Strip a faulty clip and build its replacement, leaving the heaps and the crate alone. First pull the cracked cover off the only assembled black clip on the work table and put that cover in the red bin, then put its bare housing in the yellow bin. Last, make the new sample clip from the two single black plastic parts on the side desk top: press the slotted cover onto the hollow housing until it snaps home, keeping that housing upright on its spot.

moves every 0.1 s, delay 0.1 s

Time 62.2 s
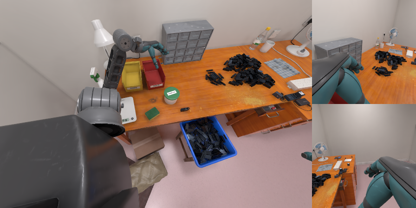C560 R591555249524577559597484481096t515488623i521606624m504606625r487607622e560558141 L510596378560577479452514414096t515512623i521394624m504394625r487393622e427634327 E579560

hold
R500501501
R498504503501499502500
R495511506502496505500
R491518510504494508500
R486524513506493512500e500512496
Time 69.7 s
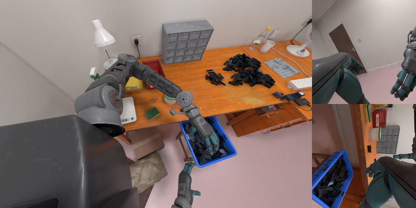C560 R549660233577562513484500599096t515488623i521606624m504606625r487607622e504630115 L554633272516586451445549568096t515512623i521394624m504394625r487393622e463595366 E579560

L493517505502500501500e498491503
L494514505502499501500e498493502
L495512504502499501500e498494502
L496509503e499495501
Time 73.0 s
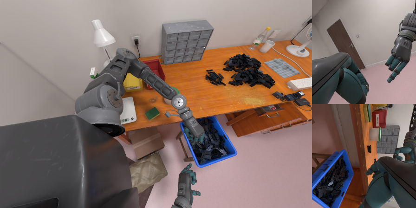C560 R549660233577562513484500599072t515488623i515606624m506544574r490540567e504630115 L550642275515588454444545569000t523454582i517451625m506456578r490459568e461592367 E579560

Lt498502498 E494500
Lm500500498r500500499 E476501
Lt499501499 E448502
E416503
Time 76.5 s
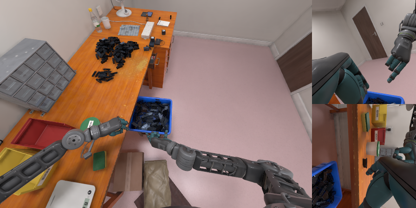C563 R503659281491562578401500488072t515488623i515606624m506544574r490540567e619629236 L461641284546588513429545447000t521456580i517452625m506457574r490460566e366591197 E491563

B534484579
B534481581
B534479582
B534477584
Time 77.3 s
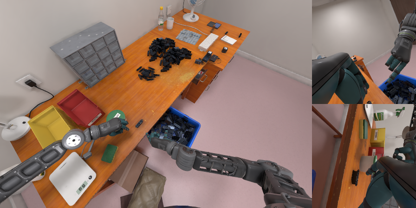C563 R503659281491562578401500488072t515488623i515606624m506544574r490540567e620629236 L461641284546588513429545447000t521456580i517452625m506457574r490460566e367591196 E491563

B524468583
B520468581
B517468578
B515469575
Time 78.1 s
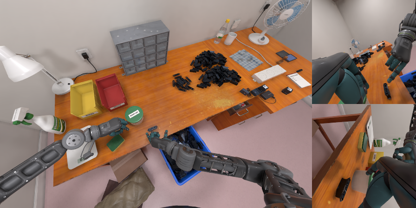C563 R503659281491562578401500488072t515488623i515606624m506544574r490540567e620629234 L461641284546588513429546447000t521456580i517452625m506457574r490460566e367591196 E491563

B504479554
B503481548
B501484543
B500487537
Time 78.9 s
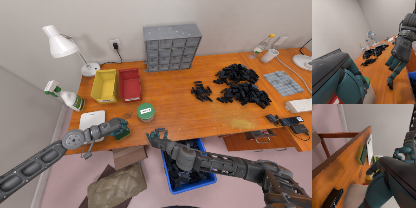C563 R503659281491562578401500488072t515488623i515606624m506544574r490540567e619629231 L461641284546588513429546447000t521456580i517452625m506457574r490460566e366591198 E491563

hold
hold
hold
hold
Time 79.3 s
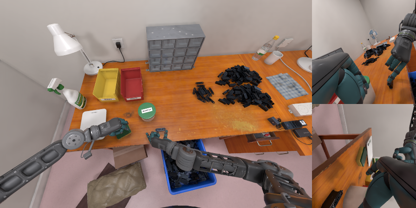C563 R503659281491562578401500488072t515488623i515606624m506544574r490540567e619629231 L461641284546588513428545447000t521456580i517452625m506457574r490460566e366591199 E491563

hold
R508512497500501500500t500505501i500496501
R515524497500503500500
R516530497500504500500t500506501i500495501
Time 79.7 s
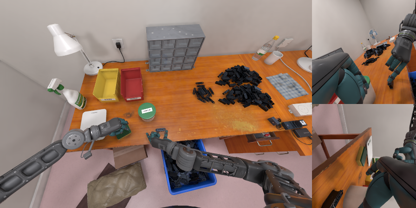C563 R505662280492562578401500489068t515491624i515603625m506544574r490540567e622628227 L461641284546588513428545447000t521456580i517452625m506457574r490460566e366591199 E491563

R513528498500503500500t500505501i500494501r500500499
R507523503t500509502i500490502m500500497r500500497
R502517506t500501500i500499500m500499500r500500499
R500509504m500500501r500500501
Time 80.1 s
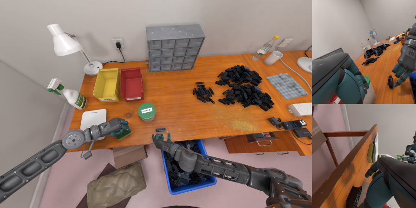C563 R510672280494562578400500493058t515497625i515596626m506544574r490540565e623628223 L461641284546588513428545447000t521456580i517452625m506457574r490460566e366591199 E491563

hold
hold
R500500500
R500501502t500505500i500494500
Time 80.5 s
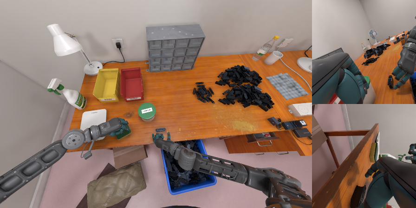C563 R510675281494562578400500493060t515496624i515598625m506544575r490540566e622628223 L461641284546588513428545447000t521456580i517452625m506457574r490460566e366591199 E491563

R500505510
R500509517500499500500t500504500i500495500
R500508518
R500506513t500506500i500494500m500500498r500500499
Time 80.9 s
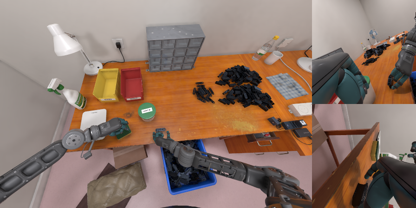C563 R510677286494562578400500492052t515501625i515591625m506544575r490540566e621629226 L461641284546588513428545447000t521456580i517452625m506457574r490460566e366591199 E491563

R500504506t500502500i500499500m500499500r500500499
Rt500504500i500496500m500500499
Rt500499500i500502500m500500501r500500501
Rr500500501
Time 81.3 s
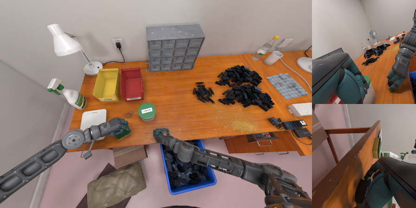C563 R510679289494562578400500492047t516504625i515589625m506544574r490540566e621629227 L461641284546588513428545447000t521456580i517452625m506457574r490460566e366591199 E491563

Rt500504500i500495500
R500500500t500504500i500495500
Ri500495500
Rt499504500i499495500
hold
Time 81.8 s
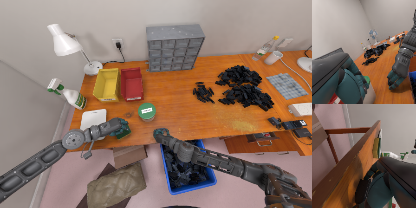C563 R510679289494562578400500492041t516507625i515584625m506544574r490540566e621629227 L461641284546588513428545447000t521456580i517452625m506457574r490460566e366591199 E491563

Ri500499500
Rt501502500i501497500m500500499r500500499
Rt501507500i501492500m500500497r500500497
Rt501509500i501489499
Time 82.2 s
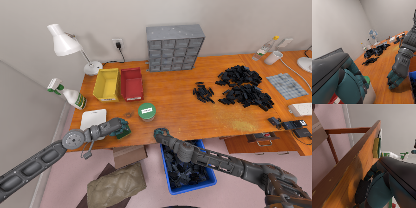C563 R510679289494562578400500492039t515509625i515582626m506544574r490540566e621629227 L461641284546588513428545447000t521456580i517452625m506457574r490460566e366591199 E491563

Rm500500497r500500497
Rt500511499i500490499m500500497r500500497
Rm500500497
Rm500500497r500500497
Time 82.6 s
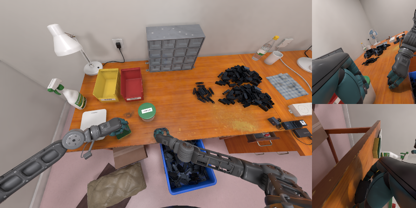C563 R510679289494562578400500492038t515509625i515580625m506544570r490540561e621629227 L461641284546588513428545447000t521456580i517452625m506457574r490460566e366591199 E491563

R500498500 L501500500
R501490501498501501500i501490499m500500497r500501497 L506501501
R502482503496504503500 L512503502500501500500
R503483506491511507500m500500497r500501498 L516505503
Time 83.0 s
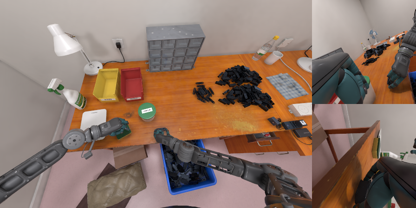C563 R510677289494563577400499493038t515509624i514580625m506544567r490541559e621628228 L462641284546588513428545447000t521456580i517452625m506457574r490460566e366591200 E491563

R504490508485516511500 L518505503500501500500
R505494509482520514500 L521506503
R507494510481521515500m500501498r500501499 L524506504500501500500
R508495510481521515500 L527507505500502500500
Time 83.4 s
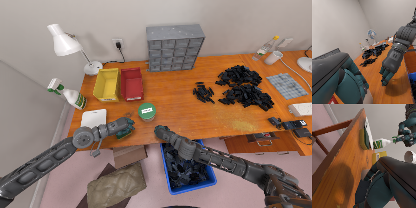C563 R512672291499577564402485516038t515509624i515581625m506544564r490542557e620629226 L470644285546588512428545448000t521456580i517452625m506457574r490460566e369598205 E491563

R509496510480522516500 L528508505500502501500
R509497510480522516500 L528508505
R509498509481521516500 L526509505501501500500
R510500508481521516500 L523511505
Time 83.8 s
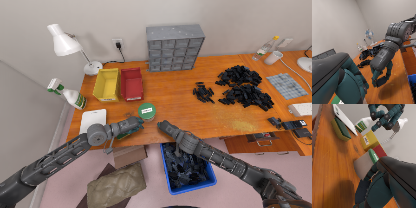C563 R516671295494593536422473556038t515509624i515581625m506545562r490543556e617633220 L484648287546588511426545450000t521456580i517452625m506457574r490460566e376609215 E491563

R511501508480521516500e496504492 L520512506500501500500
R511502508480521516500 L517513507
R512503507481521515500 L515513508
R512504506482520515500 L514512506
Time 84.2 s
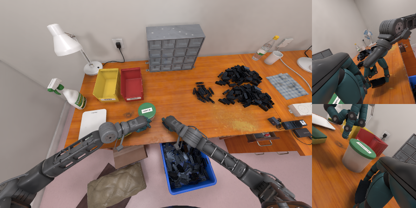C563 R520672297479597512451479584038t515509624i515581625m506545562r490543556e615635216 L492653290547588510426545451000t521456580i517452625m506457574r490460566e382616220 E491563

R511505504483519515500 L512511504
R510505505485517513500 L511510504
R509505504487514511500 L510508504
R508504503489512509500 L509507504
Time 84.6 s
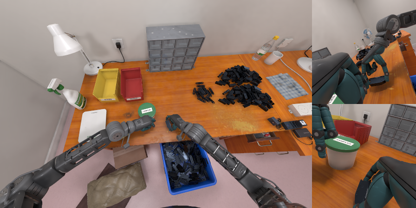C563 R524674299460591497479494598038t515509624i515581625m506545562r490543556e613637211 L497658292547588510426545451000t521456580i517452625m506457574r490460566e387620222 E491563

R506505502491510507500 L507506504
R504508501495506504500 L506505503
R502510500498502502500 L504504502
R501507500 L502502501
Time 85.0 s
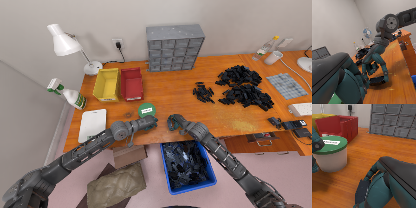C563 R526676299451587492491504599038t515509624i515581625m506545562r490543556e611638209 L500660294547588510426545451000t521456580i517452625m506457574r490460566e389622224 E491563

R500503500500500500500
hold
hold
hold
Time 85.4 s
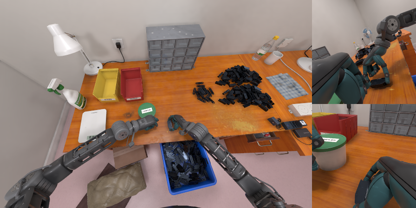C563 R526678299450586492491504599038t515509624i515581625m506545562r490543556e611638209 L501661294547588510426545451000t521456580i517452625m506457574r490460566e390622224 E491563

R501502500
R501505501
R500506501499501500500
R499505500
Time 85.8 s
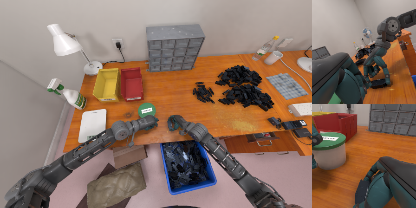C563 R526679300450586492491504600039t515509624i515580625m506545562r490543556e611638209 L501661294547588510426545451000t521456580i517452625m506457574r490460566e389622224 E491563

R500500499500500500500
hold
hold
hold
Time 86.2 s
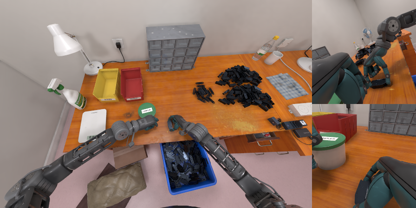C563 R526679299450586492491504600039t515509624i515580625m506545562r490543556e611638208 L501661294547588510426545451000t521456580i517452625m506457574r490460566e389622224 E491563

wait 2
L511506506
L522512512
L529515515
L530516514
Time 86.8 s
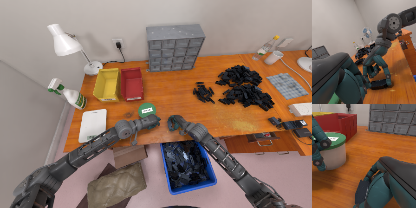C563 R526679299450586492491504600039t515509624i515580625m506545562r490543556e611638208 L507664297547588510426545450000t521456580i517452625m506457574r490460566e397626228 E491563

R499500500 L527516512
L524515509
L519512506
L514509503
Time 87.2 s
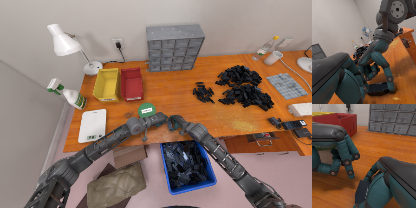C563 R526679299450586492491504600039t515509624i515580625m506545562r490543556e611638208 L518671302547588510426545451000t521456580i517452625m506457574r490460566e407631233 E491563

L507505502
hold
hold
hold
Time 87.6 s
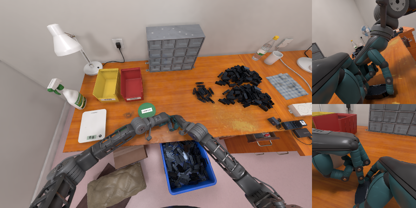C563 R526679299450586492491504600039t515509624i515580625m506545562r490543556e611638208 L521673303547588510426545450000t521456580i517452625m506457574r490460566e409631234 E491563

L500501500
L500503500
L500505500
L500505500
L500505500
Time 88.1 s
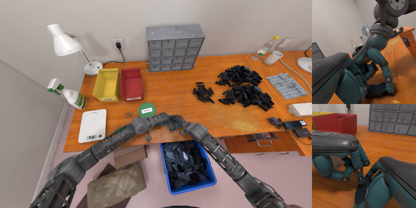C563 R526679299450586492491504600039t515509624i515580625m506545562r490543556e611638208 L521674303547588510426545450000t521456580i517452625m506457574r490460566e409632234 E491563

L500506500
L500506500
L501506499
L501506499
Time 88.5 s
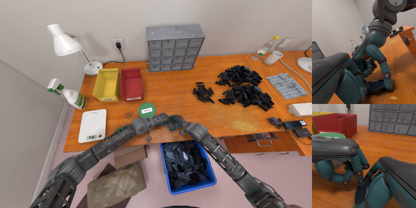C563 R526679299450586492491504600039t515509624i515580625m506545562r490543556e611638208 L521676303547588510426545450000t521456580i517452625m506457574r490460566e410632234 E491563

L500499499
hold
L500500500
hold
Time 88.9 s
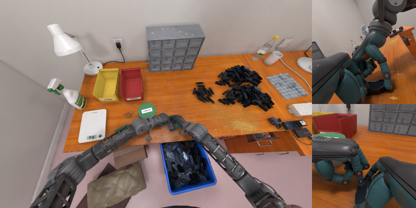C563 R526679299450586492491504600039t514509624i515580625m506545562r490543556e611638208 L521676303547588510426545450000t521456580i517452625m506457574r490460566e410632234 E491563

hold
hold
L499503499
L498505498
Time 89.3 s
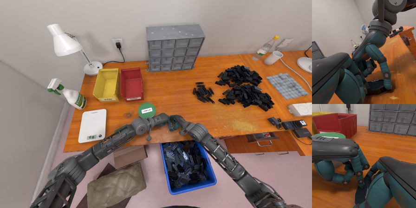C563 R526679299450586492491504600039t514509624i515580625m506545562r490543556e611638208 L521676303547588510426545450000t521456580i517452625m506457574r490460566e410632234 E491563

L497507497
L496510497
L495512496
L495514496i501504499
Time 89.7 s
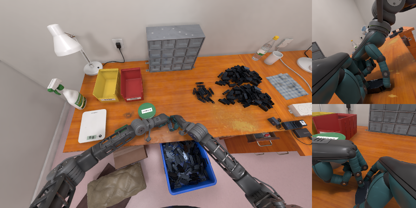C563 R526679299450586492491504600039t514509624i515580625m506545562r490543556e611638208 L520677302548587511426547451000t521456580i516448626m506457574r490460566e409632233 E491563

L496514497
hold
hold
R501500500t501508500i501493500 L496515496i501508497
R503500500t500503500i500498500 L494518495i501509497
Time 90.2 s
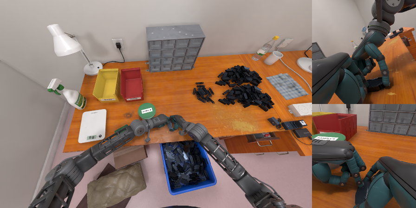C563 R526679299450586492491504600039t514509624i515580625m506545562r490543556e611638208 L519677302548587512427547451000t521456580i517446626m506457574r490460566e408631232 E491563

R503500500t500501500i500499500 L493520494i501511496
R504500500t499501500i499500500 L492522493i501513496
R504500499t500503500i500499500m500499511r500498510 L490525492i501514496
R504500499t499508500i500494500r500498509 L489526492
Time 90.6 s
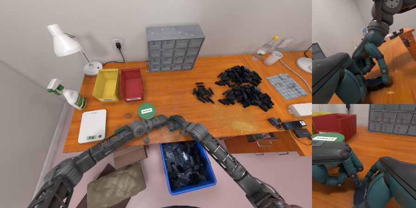C563 R527679300450586492491504600041t516507624i515580625m506545562r490543556e611637208 L519677301550586512427549451000t521456580i516444627m506457574r490460566e407631232 E491563

Rt499512500i501489499m500500505r500499504 L491526494i503520493
Rt498512500i500488499m500500497r500500497 Li504524493
Rm500500497r500500497 L494524497497499505500i505528491
Rm500500497r500500497 Li505530490
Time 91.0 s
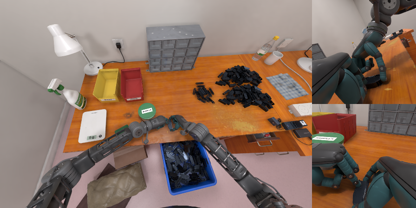C563 R527679300450586492491504600039t517508625i516580626m506544569r490541562e612637208 L518678300550585513428550452000t521456580i515437628m506457574r490460566e406631231 E491563

Rt497512499m500500497r500500497 Li505530490
Li506531489
Rm500500497r500501497 Li504532488
R504500499 L494526494495501508500i505532488
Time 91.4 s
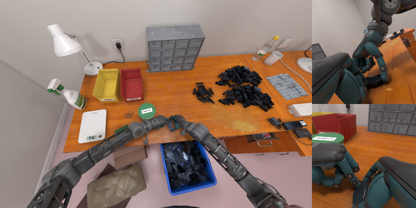C563 R527679300450586492491504600039t517508625i516579626m506544566r490541559e612637208 L518678301550585513428550452000t521456580i516440628m506457574r490460566e406631231 E491563

R505500499 L493526495494501511500i507533487
R506500499m500501498r500501499 L493527494493501512500i506534486
R507500499 L492529494492501513500i507534485
R508500500 L491531494492501513500i507535485
